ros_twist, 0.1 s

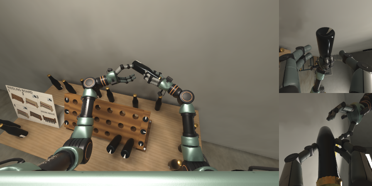R 589 -55 466, 66 74 13, -74 60 31, 41, tips 0 -29 144, 12 30 146, -12 28 146. L 604 44 461, 35 -93 11, -15 6 99, 73, tips 0 46 145, 12 -45 147, -12 -45 147. Base. Head 0 52. Camera 131 0 862, 62 0 -79, 0 -100 0

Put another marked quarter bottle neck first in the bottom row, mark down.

right_twist: {linear: {x: 0.012, y: 0.006, z: 0.006}, angular: {x: -0.66, y: -0.68, z: 0.01}}
right_gripper: {position: 0.026}
right_thumb: {thumb_x: 0.000, thumb_y: 0.000, thumb_z: 0.000}
right_index: {index_x: 0.000, index_y: 0.000, index_z: 0.000}
right_middle: {middle_x: 0.000, middle_y: 0.000, middle_z: 0.000}
left_twist: {linear: {x: 0.009, y: 0.011, z: 0.015}, angular: {x: -0.03, y: 0.03, z: 0.03}}
left_gripper: {position: 0.074}
left_thumb: {thumb_x: 0.000, thumb_y: 0.000, thumb_z: 0.000}
left_index: {index_x: 0.000, index_y: 0.000, index_z: 0.000}
left_middle: {middle_x: 0.000, middle_y: 0.000, middle_z: 0.000}
cmd_vel: {linear: {x: 0.000, y: 0.000}, angular: {z: 0.00}}
head: {pan: 0.00, tilt: 0.00}
